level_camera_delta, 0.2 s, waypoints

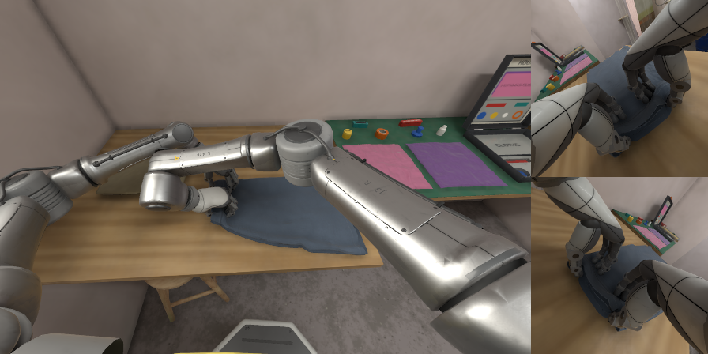R -147 559 360, 0 100 8, 89 -4 46, 32, tips 14 24 135, 24 72 135, 6 73 135, -11 70 132. L -151 560 449, 4 99 -12, -99 5 12, 31, tips 14 -23 134, 25 -70 136, 7 -72 134, -11 -71 132. Base. Head 3 48. Camera 1357, 0 74 67, 100 0 0

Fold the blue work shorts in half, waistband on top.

R502505501500500501489t501507500i500495500m500496501r500494500 L501505499499500501491t501495500i500507499m500503501r500506500 B500500500
